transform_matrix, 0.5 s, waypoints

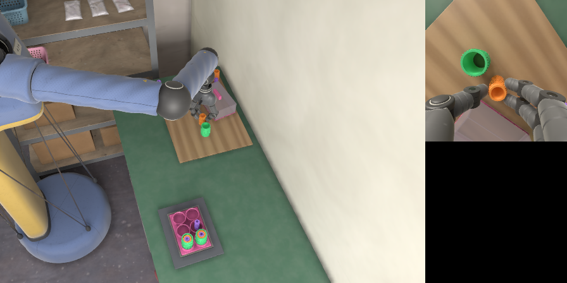R 820 -189 932, -1 0 -100, -67 74 0, 26, tips 0 -25 177, 15 24 178, -15 24 178. Camera 335 -1280 2363, 26 53 -81, 92 -38 5
matrix: -0.738 -0.675 -0.006 0.820 -0.675 0.738 0.000 -0.189 0.004 0.004 -1.000 0.932; gripper: 0.026; thumb: 0.000 -0.025 0.177; index: 0.015 0.024 0.178; middle: -0.015 0.024 0.178

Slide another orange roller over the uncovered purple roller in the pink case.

matrix: -0.738 -0.675 -0.006 0.819 -0.675 0.738 0.000 -0.189 0.004 0.004 -1.000 0.932; gripper: 0.006; thumb: 0.000 -0.007 0.170; index: 0.015 0.010 0.174; middle: -0.015 0.010 0.174
